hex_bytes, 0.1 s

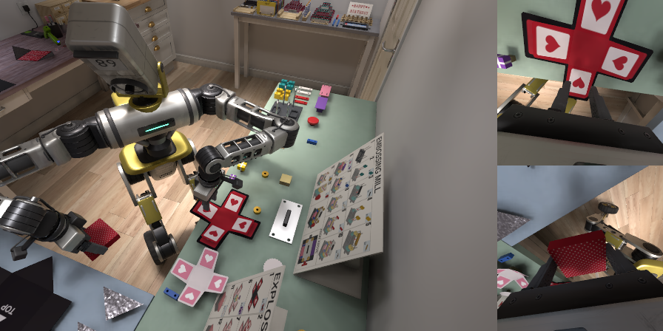R -415 669 343, 18 95 25, -82 0 58, 86. L -110 707 503, -9 100 5, -42 1 -91, 35. Base. Camera 774, 2 72 69, 100 -2 0

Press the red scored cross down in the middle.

8008008008008008003CD8A88008497ED86A806FFD800800800
